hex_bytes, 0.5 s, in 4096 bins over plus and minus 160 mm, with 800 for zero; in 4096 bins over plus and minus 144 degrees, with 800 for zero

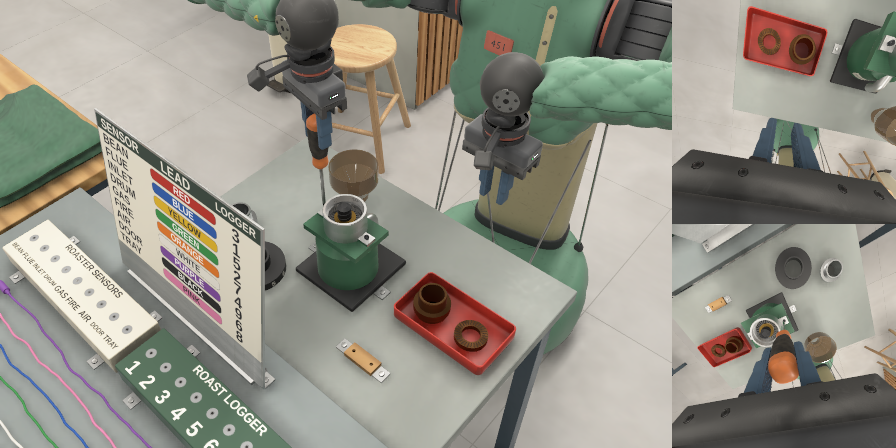R -66 684 851, 0 100 0, -57 0 82, 29. L 217 767 787, 0 100 0, -73 0 69, 22. Camera 989, -4 72 69, 100 5 0

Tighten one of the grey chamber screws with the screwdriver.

8058188338007FD595C97800800800800800800CCE
